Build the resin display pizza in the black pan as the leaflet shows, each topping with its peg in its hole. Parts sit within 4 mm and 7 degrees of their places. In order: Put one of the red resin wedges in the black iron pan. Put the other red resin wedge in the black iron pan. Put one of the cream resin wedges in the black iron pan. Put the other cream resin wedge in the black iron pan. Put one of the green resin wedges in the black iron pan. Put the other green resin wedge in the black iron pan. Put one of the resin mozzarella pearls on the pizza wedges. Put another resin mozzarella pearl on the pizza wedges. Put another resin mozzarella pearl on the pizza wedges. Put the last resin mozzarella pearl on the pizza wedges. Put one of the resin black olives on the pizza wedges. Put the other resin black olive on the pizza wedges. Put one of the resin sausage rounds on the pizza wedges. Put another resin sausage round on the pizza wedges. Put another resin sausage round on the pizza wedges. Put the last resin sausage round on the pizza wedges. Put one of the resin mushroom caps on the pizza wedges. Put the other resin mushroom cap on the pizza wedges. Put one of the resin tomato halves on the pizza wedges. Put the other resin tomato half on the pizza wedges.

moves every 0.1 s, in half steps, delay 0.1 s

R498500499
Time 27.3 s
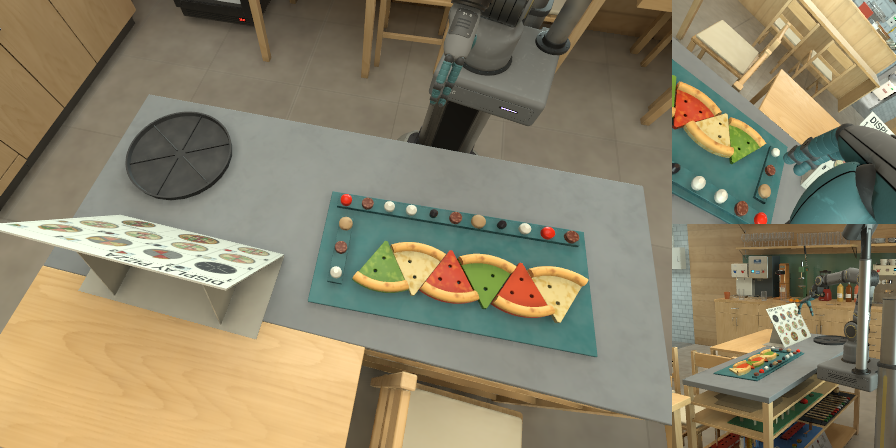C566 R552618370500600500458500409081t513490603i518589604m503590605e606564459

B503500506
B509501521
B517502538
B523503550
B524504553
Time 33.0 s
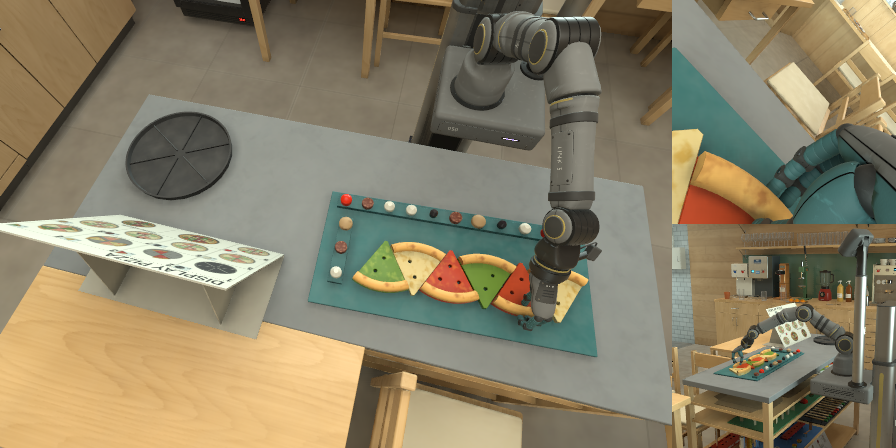C566 R600685282500600500481500402017t513523604i518552606m504553605e601609381

Rt500505500m500496500
Rt500503499i500495499m500499500
R498500499t500511497i499490498m500497498
R498492499t501517494i499486496m500495497
R498476501t502519494i499486495m500494497
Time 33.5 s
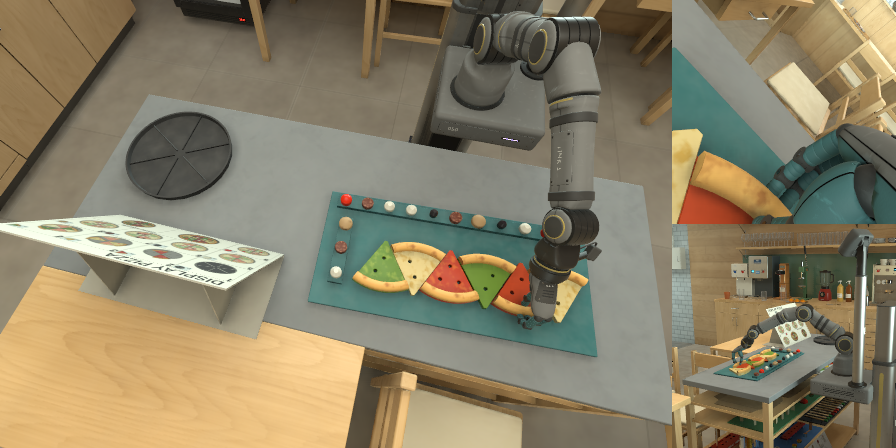C566 R600685282500600500482500402014t513524604i518551606m503551605e601609381

R499456502t502520493i499486494m500494497
R487442509498498499500m500494498
R463436520498494499500i500486495
R433448539499488498500
R405464554498484499500
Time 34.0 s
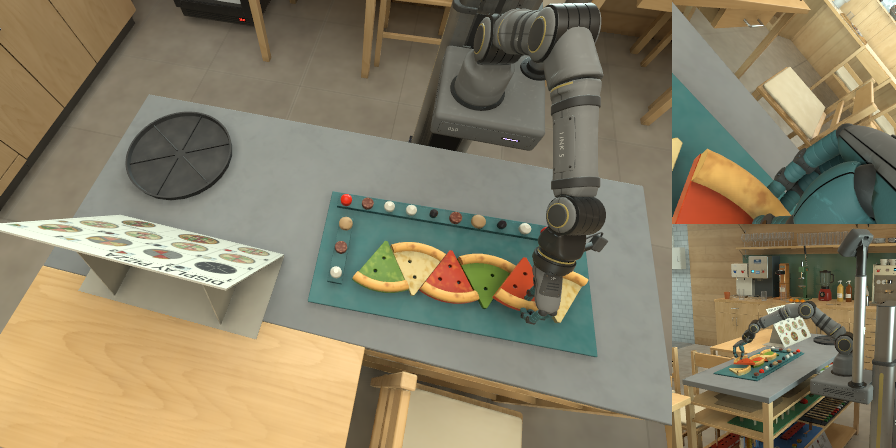C566 R596676283500600499483499401013t513525604i518550605m503550605e599605384

R388480563498482499500
R382490568498480499500
R380494569498478499500
R378496571498478499500
R378496571496478499500
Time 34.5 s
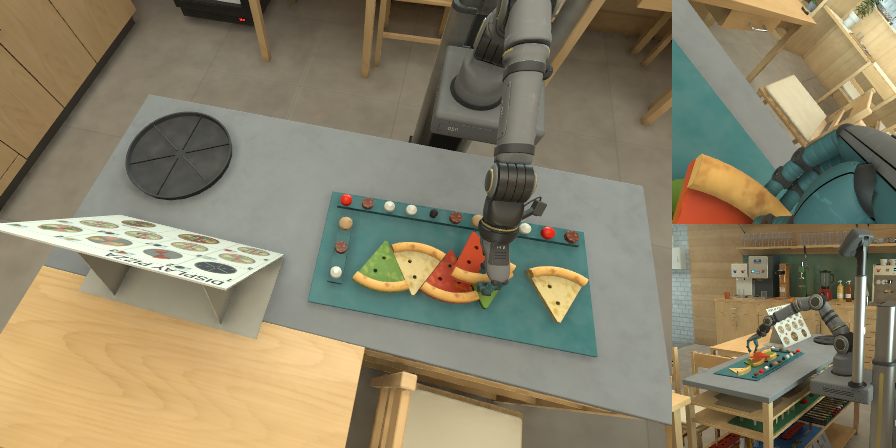C566 R574673297500600498497498400013t513525604i519550606m503550605e583597395

R378498571496478499500
R378498571496478499500
R378498571498478499500
R378498571498478499500
R380498569498480499500
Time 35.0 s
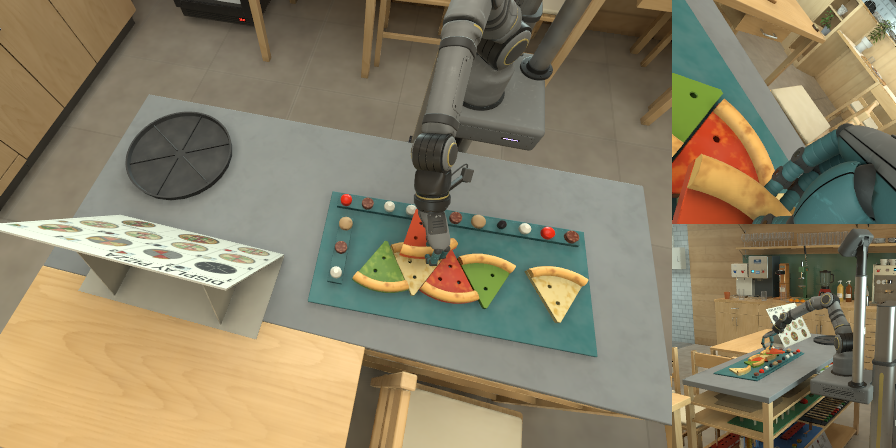C566 R549673312501600495513495401013t513525604i519550606m503550605e566598408

R390500564498482499500
R407500554498484499500
R433500539498488499500
R462498522
hold
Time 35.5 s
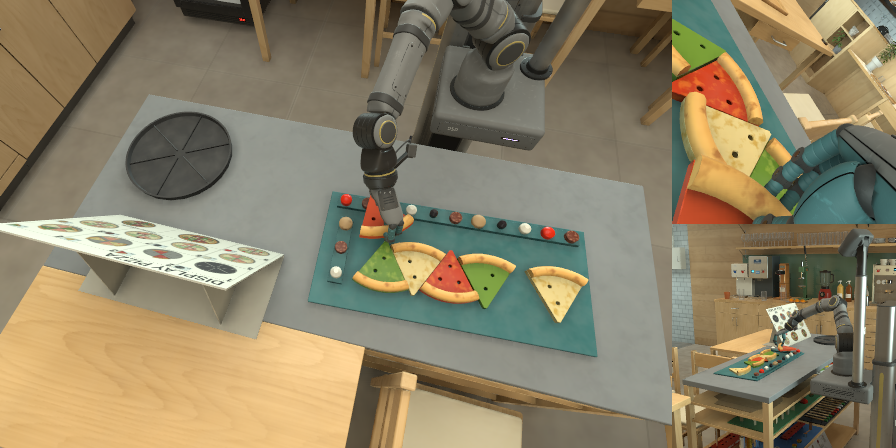C566 R529673324502600493525493403013t513524604i519549606m503550605e554604417

hold
R500500500
hold
hold
hold
Rt503520493m501495498
R501498498
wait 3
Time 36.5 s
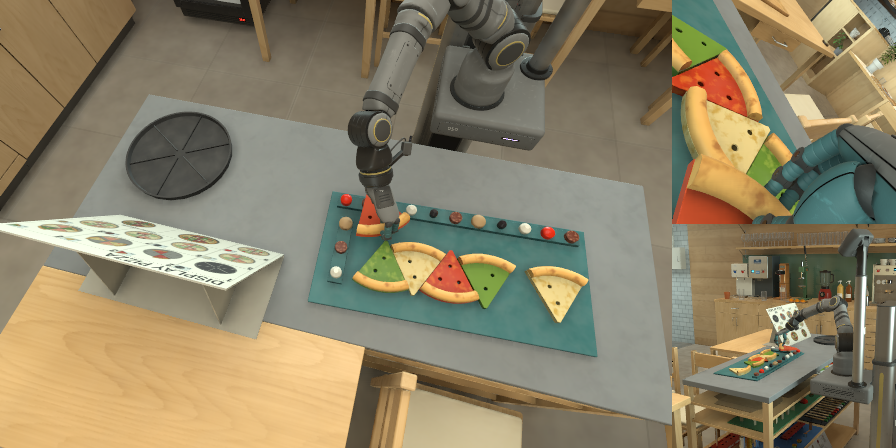C566 R528673324502600493525493403013t513524604i519549606m504550605e554604417

hold
B500496500
B500488500
B500479500
B500471500
B500463500
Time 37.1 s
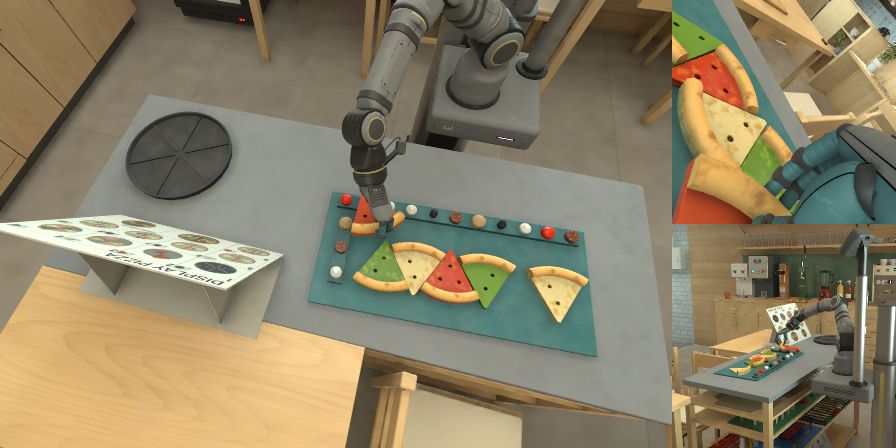C566 R522672325502600494525493403013t513524604i519550606m504550605e546604419

Rt504520493 B500456501
B500450501
B500444500
B500438500
B500434500
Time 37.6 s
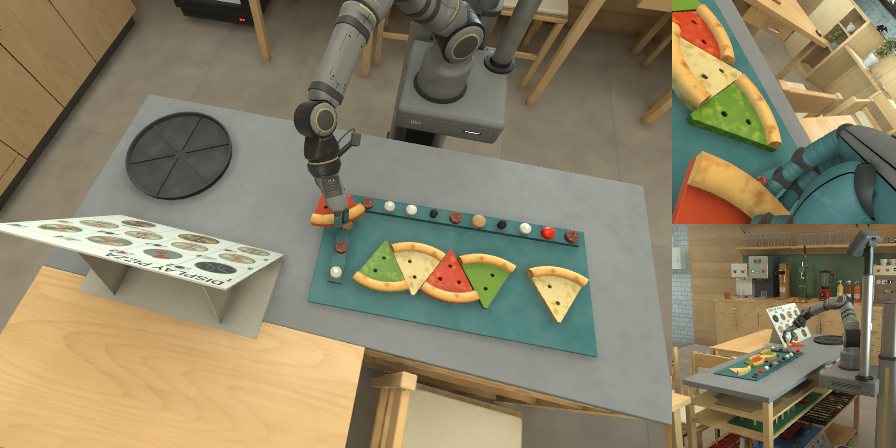C566 R500672331502600494525493403013t514524605i519550606m504550605e525604424

B500432500
B500430500
B500429500
B500429500
B500430500
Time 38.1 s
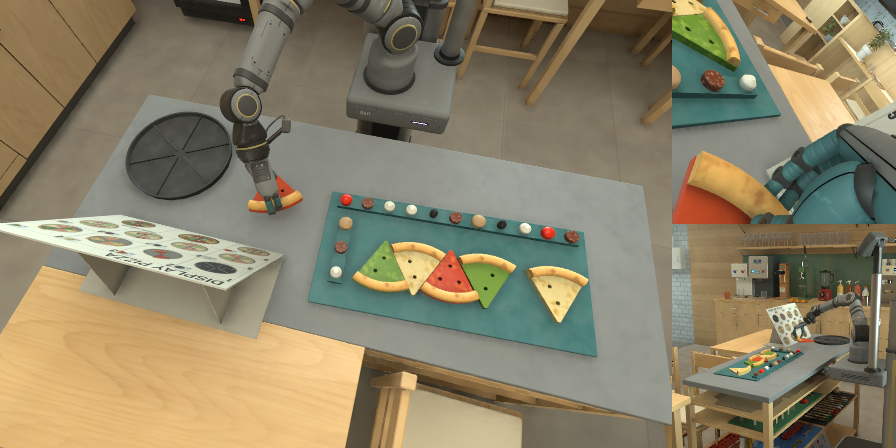C566 R460673340502600493525493403013t514524605i519550606m504550605e482604434

B500432500
B500436500
B500440500
B500445500
B500452500
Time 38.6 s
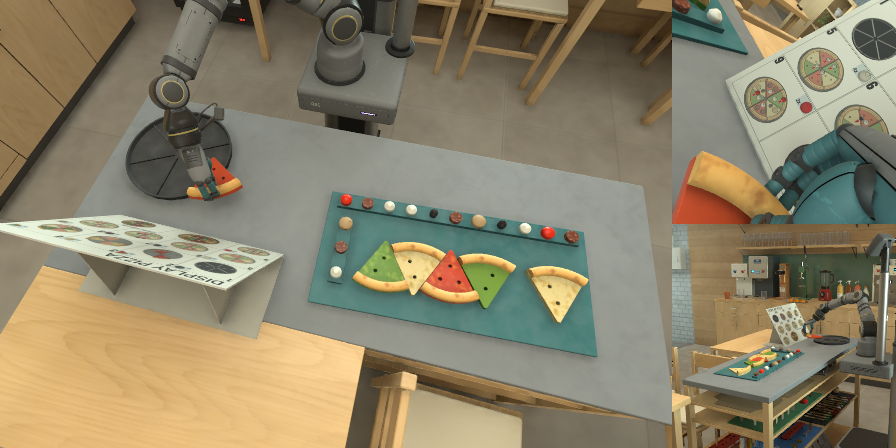C566 R430673348502600493525493403013t514524605i519550606m504550605e455604441

B500459500
B500466501
B500474501
B500482500
B500491500
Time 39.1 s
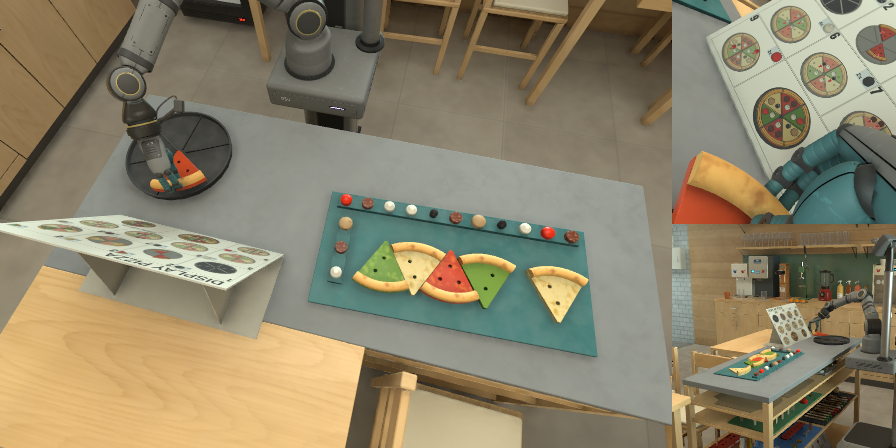C566 R409673353502600493525493403013t514524605i519550606m504550605e434604446

hold
hold
hold
hold
R498520501500498500500
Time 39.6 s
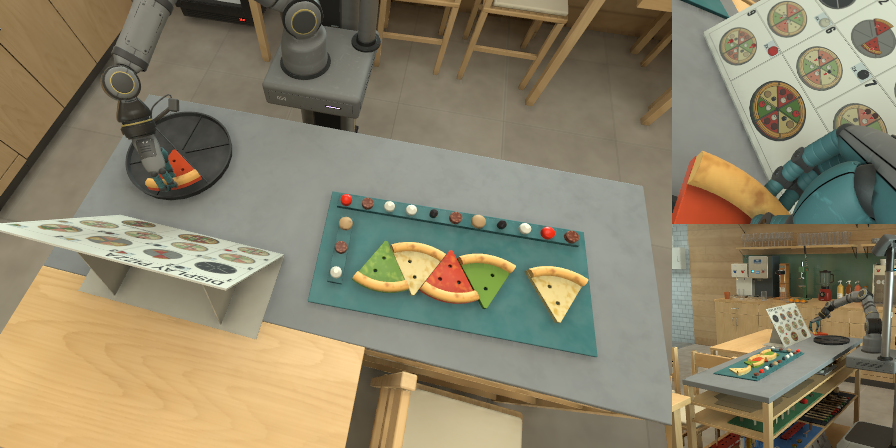C566 R407673353502600493525493403013t514524605i519550606m504550605e432604446

R495540503
R494544505498498499500
R494534505496498499500
R498526506
R498522506
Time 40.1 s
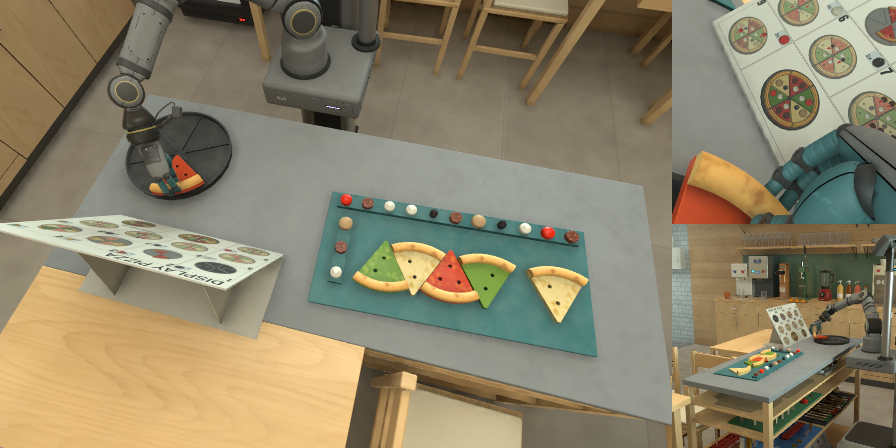C566 R407679354503600492526492404013t514524605i519550606m504550605e430607447

R497518510502500501500
R496514513504500501500
R497514512510500501500t502521492i498486494
R498516506516500503500
R500516500517500505500
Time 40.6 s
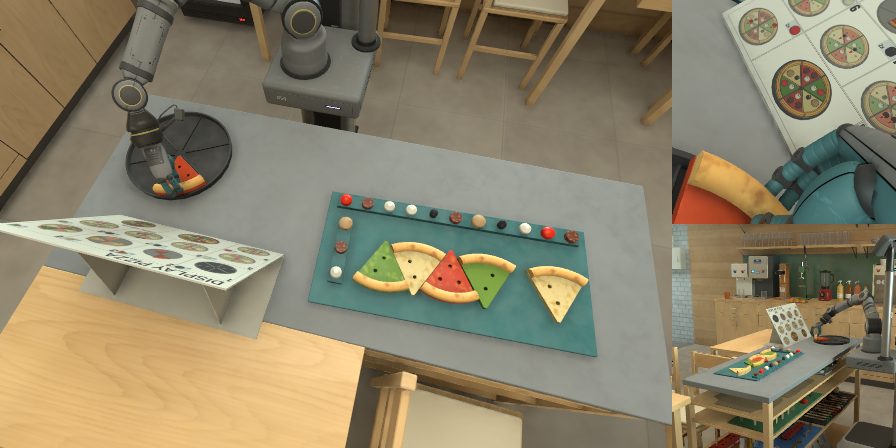C566 R406684356502600496527496404013t514525604i519550606m504550605e429608446

R501514496515500504500
R501508498512500503500
hold
R500500500
hold
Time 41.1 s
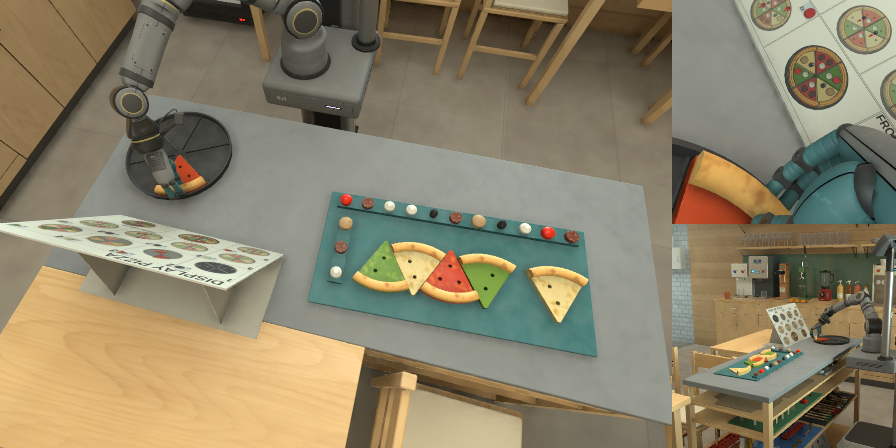C566 R406686356500600504527504404013t514525604i518550606m504550605e430608442

hold
Rt501510497i499493498m500498499
Rt500501500i500500501m500499500
R500498500t500499500i500501500m500501500
R500496500t500499500i500501500m500502500
R500490500t500498500i500502499m500503500
R500480500t500498500i500503500m500503500
R500464500t500492500i500511499m500509500
R504454499t500494500m500509500
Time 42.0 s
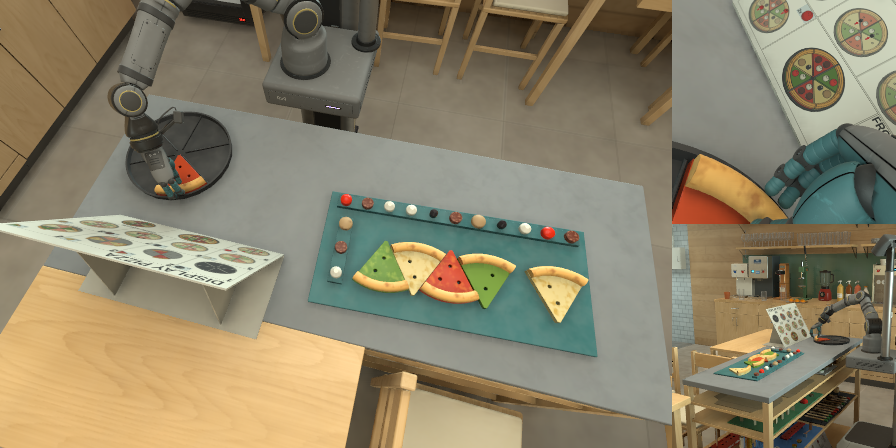C566 R406683356500600504527504404023t513520605i518555606m504555605e431607443

R521452492498504499500
R543458481498506499500t499499500i499503500
R575470465500512500500
R599482452499514502500
R614490445499516502500
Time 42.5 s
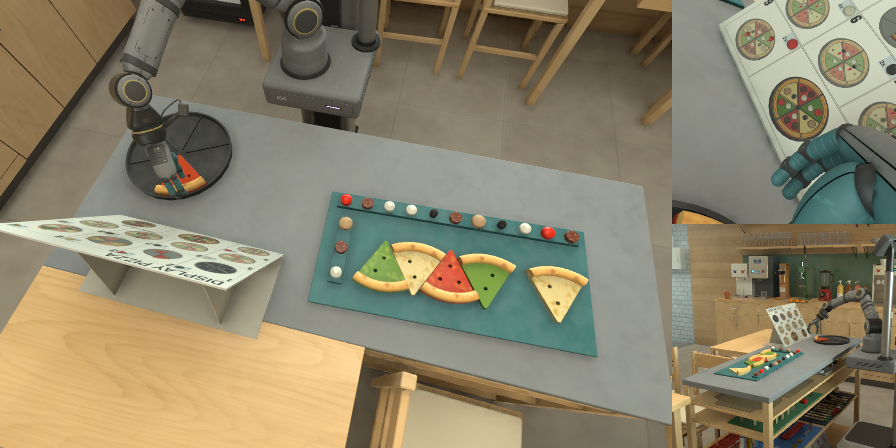C566 R414675352500600503522503403034t513516605i518563605m504562605e436602443

R619494441498518501500
R620496439498518499500
R622496437498518499500
R620498437498518499500
R620498437498516501500
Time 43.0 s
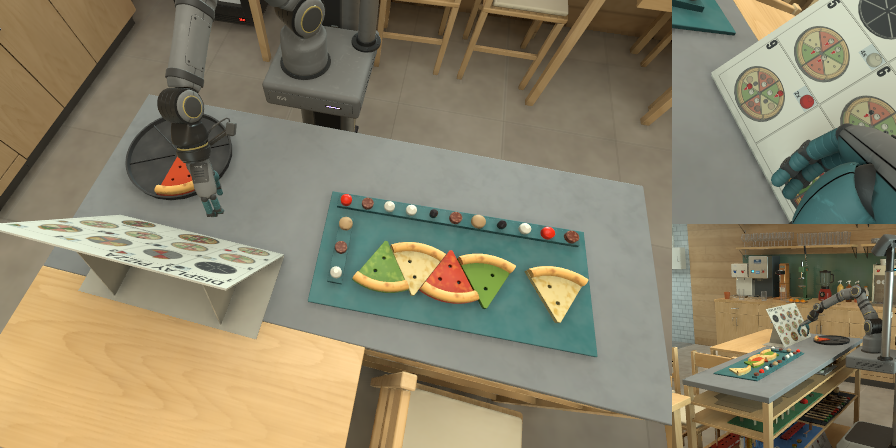C566 R438674340500600503510503401034t513516605i517563605m504562605e448596435

R618498436498516501500
R619498434498516501500
R617498434498518501500
R618500432498518499500
R618502432498518499500
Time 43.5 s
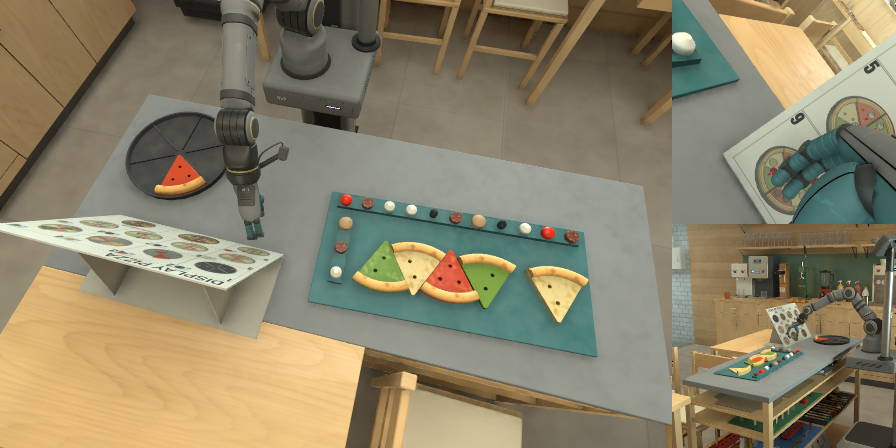C566 R463674326500600502498502400034t513516605i517563605m504562605e464596425

R616502431498518501500
R614502431498516501500
R609502432496516501500
R594502440496514501500
R577504451498512501500
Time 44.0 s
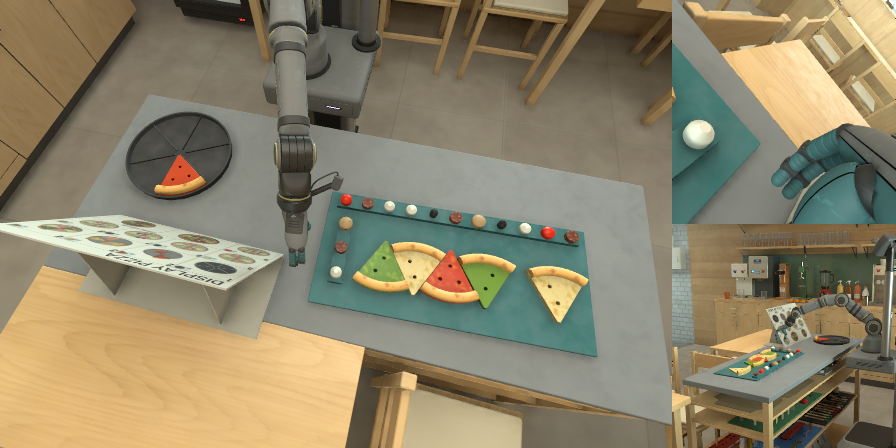C566 R486675311500600501485501401034t513516605i517563605m504562605e480605413

R546502470
hold
R506500495
hold
hold
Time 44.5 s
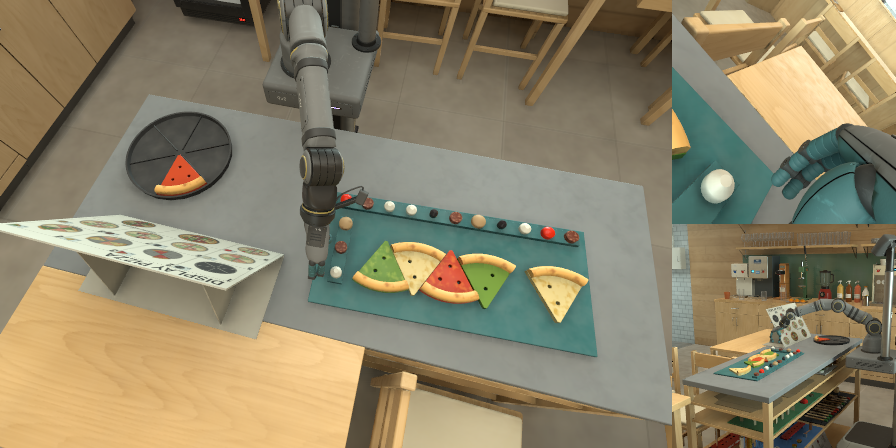C566 R494676306499600500481500402034t513516605i517563605m504562605e487613408

hold
hold
hold
R496496501
R495496503
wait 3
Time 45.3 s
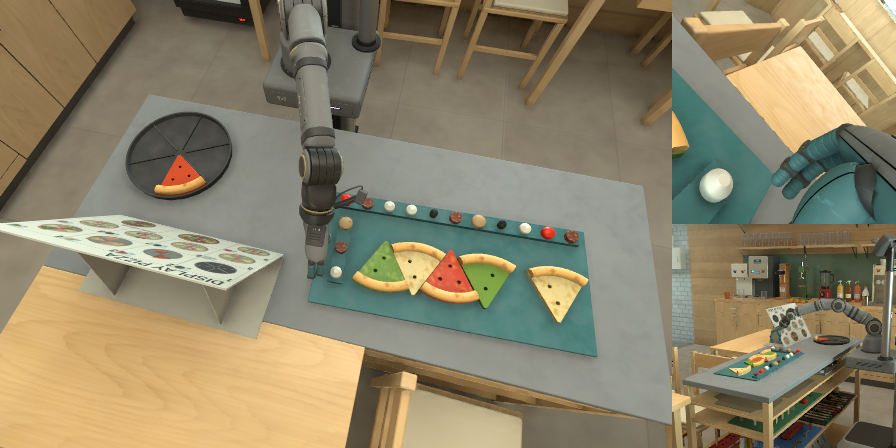C566 R494675306500600500481500402034t513516605i517563605m504562605e487612409

hold
B500506500
B500517500
B500530500
R504500499500500500500 B500541500
B500551500
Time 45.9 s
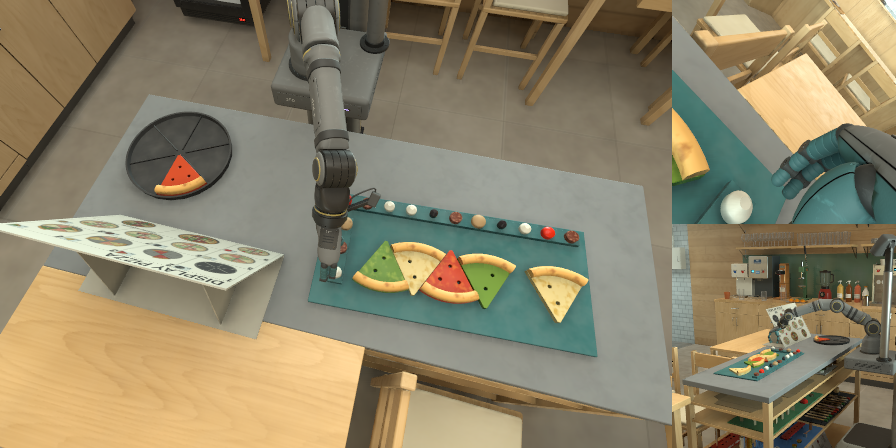C566 R502675304500600500481500402034t513516605i517563605m504562605e493612407

B500558500
B500562499
B500565499
B500565500
B500561500
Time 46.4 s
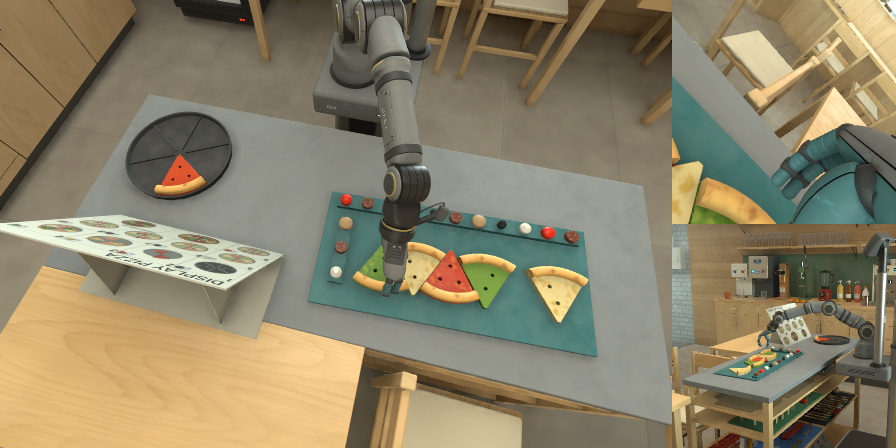C566 R534675296500600500481500402034t513516605i517563605m504562605e523612400

B500556500
B500548500
B500539500
B500527500
B500515500
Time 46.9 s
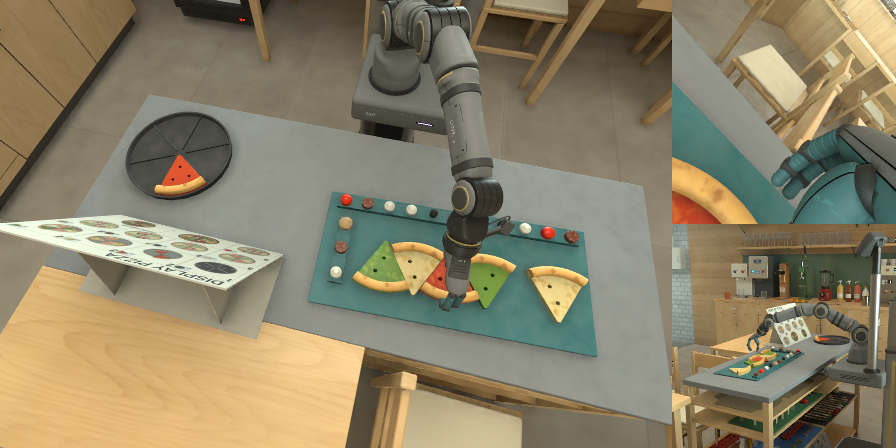C566 R559675290500600500481500402034t513516605i517563605m504562605e550612393

hold
hold
hold
hold
R502522501t500504500i500497500m500498500
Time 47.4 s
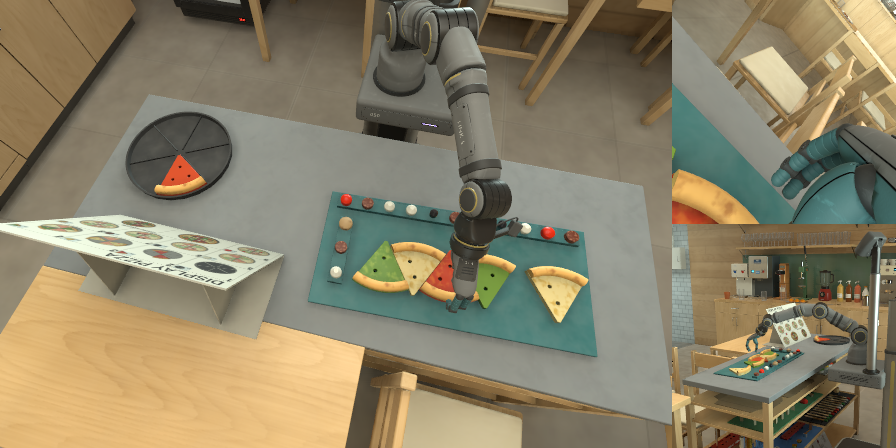C566 R561675290500600500481500402034t513516605i517563605m504562605e554612392

R502544501t500506500i500495500m500495500
R502554501t500506500
R501548498t500506500i500495500m500495500
R498534499t500505500i500495500m500495500
R498522499t500504500i500495500m500495500
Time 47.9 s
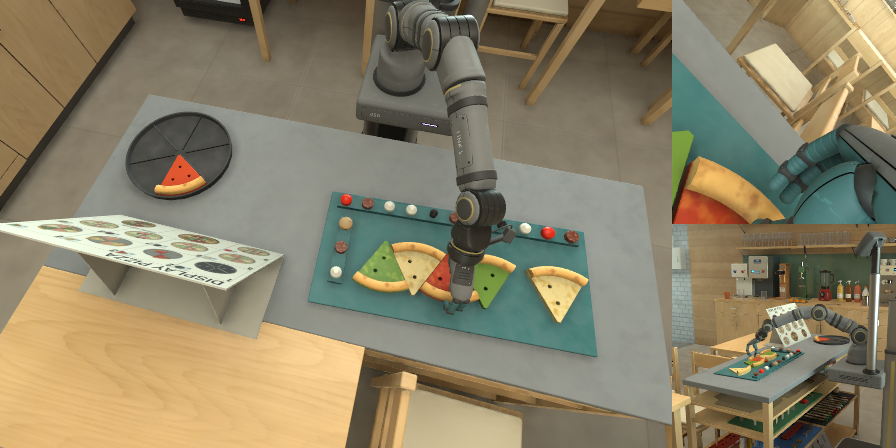C566 R562684289500600500481500402022t513523605i517557605m504557605e555615391

Rt500505500i500495500m500495500
Rt500499500i500495500m500495500
Rt500502500i500499500m499500500
Rt501509497i500495498m500498498
Rt502518494i500491496m500496497
R498504501t502521492i500488495m500494497
R498500501
R498490499i499488496m500494498
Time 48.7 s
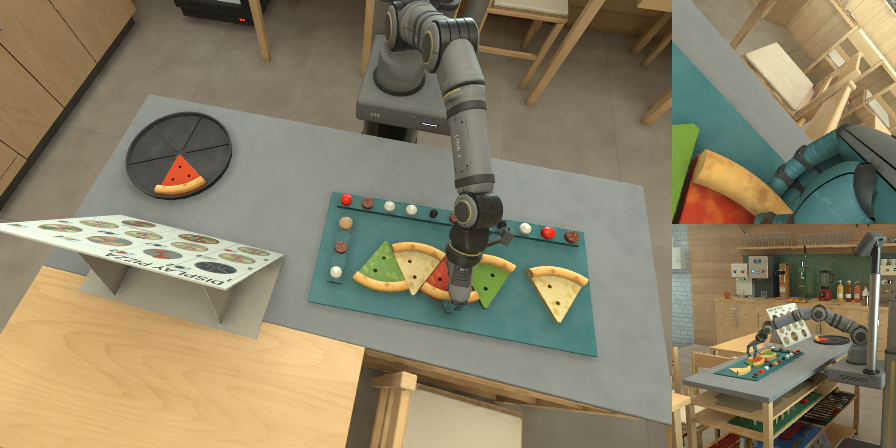C566 R562685289500600500481500402013t513527604i518552605m503553605e555616390

R498474499
R498454499
R489440509500506500500
R470436525500516500500
R450446544500528500500
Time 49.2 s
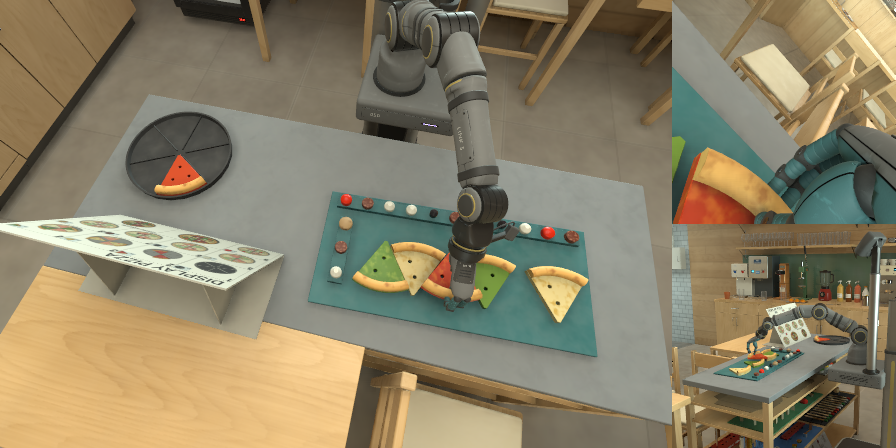C566 R560677291500600500478500402013t513527604i518553605m503553605e555612393

R431462559500538500500
R420478568502544501500
R412490573502548501500
R412496573502550501500
R410498574502550501500
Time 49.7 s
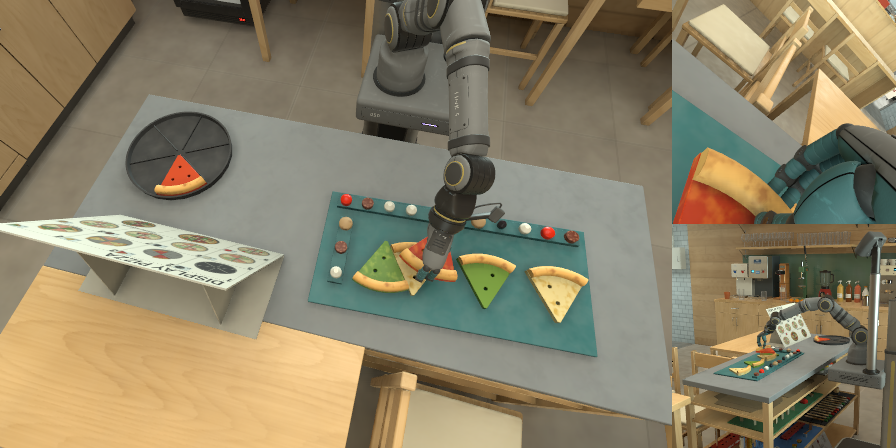C566 R547672302500600500453500412013t513527604i518553605m503553605e556602401

R412498574502550501500
R412498574502548501500
R412500574502548501500
R412500574504550501500
R412500574504550501500
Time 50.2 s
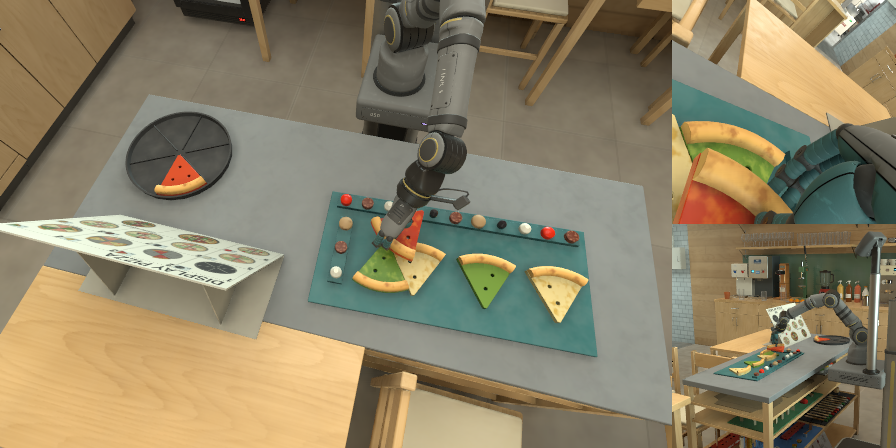C566 R529672318500600501426500433013t513527604i518553605m503553605e557595408

R412498574503550503500
R412498573501548502500
R412498573501548502500
R412498573502548501500
R412498574502548501500
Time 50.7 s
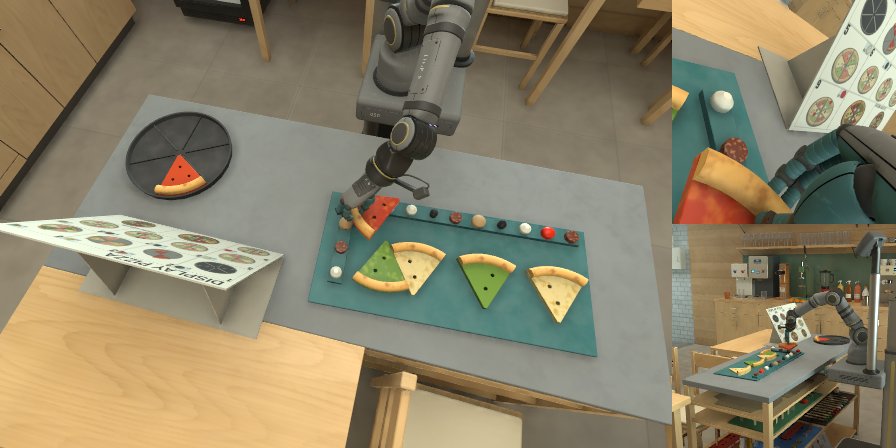C566 R509672335499600502406500466013t513527604i518553605m503553605e555591413

R412498574501550502500
R412500574501550502500
R412500573501548502500
R412500573501548502500t501518494
R412498573501548502500
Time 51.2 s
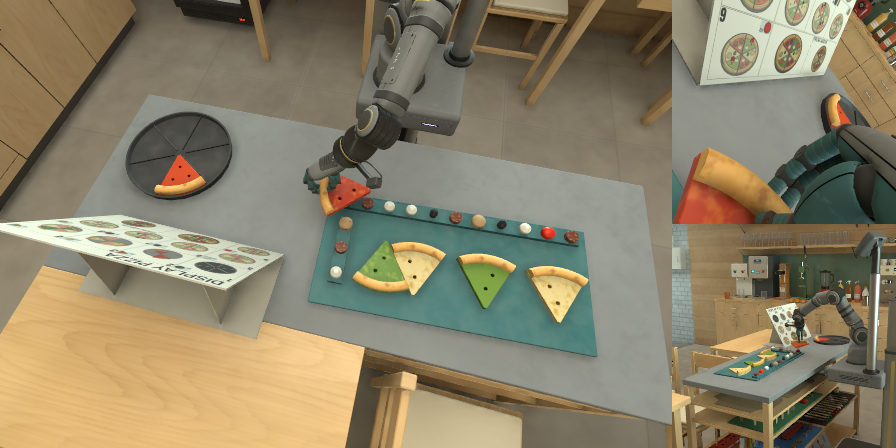C566 R493672349499600503400499497013t513527604i518553605m503553605e553591413

R414498573501548502500
R414498573502548501500
R412498573501548502500
R412498573501548502500
R412500573501548502500
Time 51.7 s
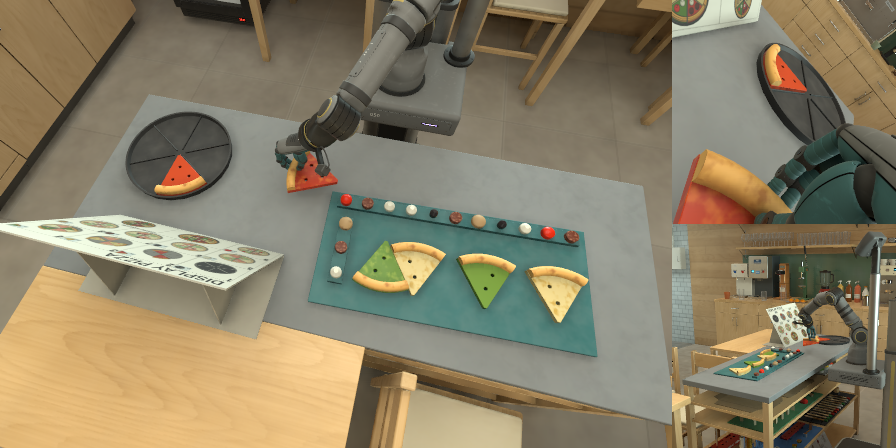C566 R475672364499600504405498531013t512527604i518552605m503552605e549592411

R414500573501550502500
R414498575501550502500
R412498573501548502500
R412498573501548502500
R412500573501548504500
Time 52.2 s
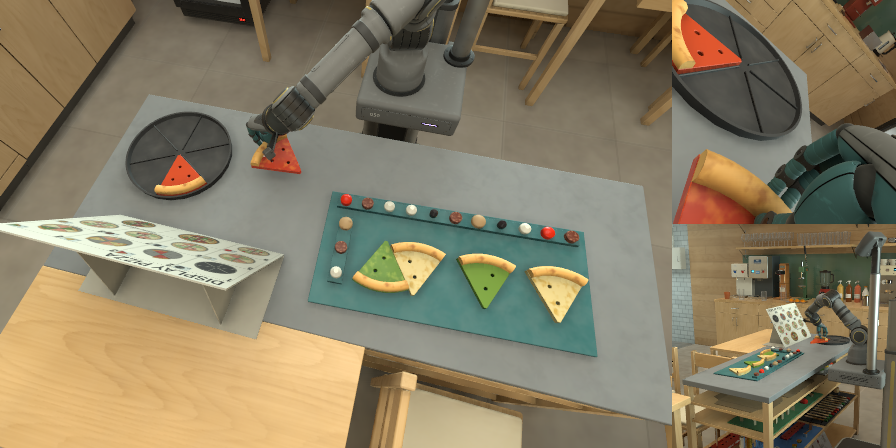C566 R456672381499600505424496565013t512527604i518552605m503552605e538598404

R414500573501548504500
R414498573501548504500
R414498573499548504500
R414498573499548504500
R414500573499546504500
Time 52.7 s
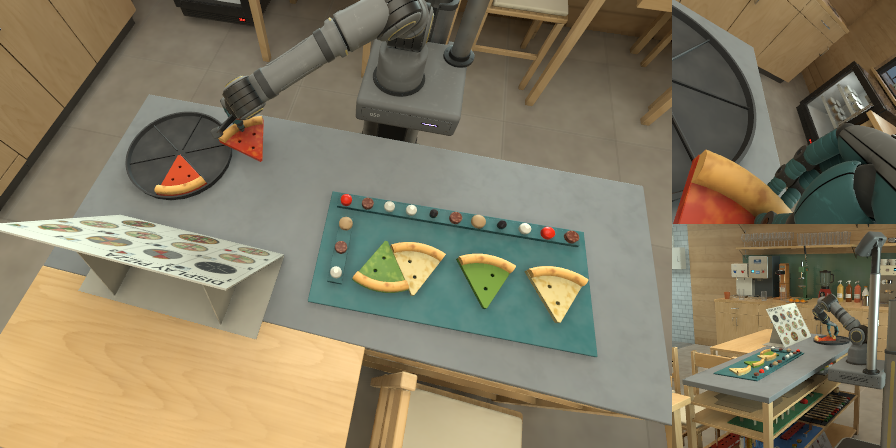C566 R438672397499600506452494587013t512527604i518552605m503552605e524606401

R422500567501542502500
R433500558501536502500
R453500541501526502500
R472498523499516502500
hold
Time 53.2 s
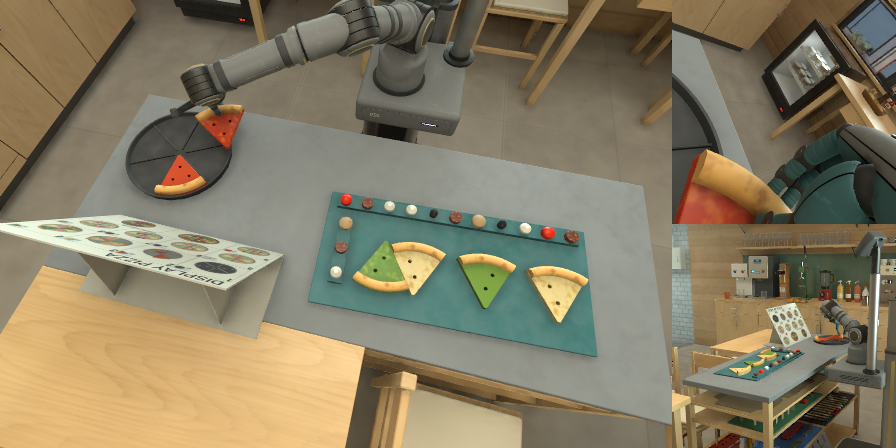C566 R425672408499600507474493596013t512527604i518552605m503552605e509616403

hold
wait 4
R502498499
hold
hold
hold
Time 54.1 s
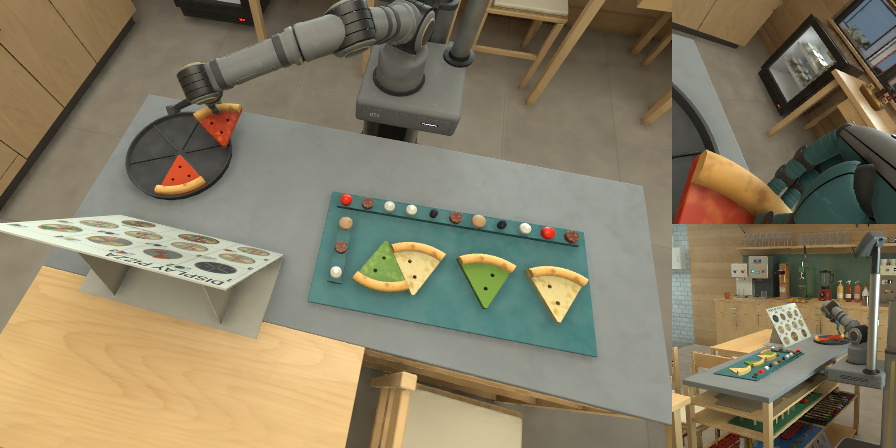C566 R425672408498600507475493597013t512527604i518552605m503552605e509616403

B500499500
B500491500
B500477500
B500462500
B500451500
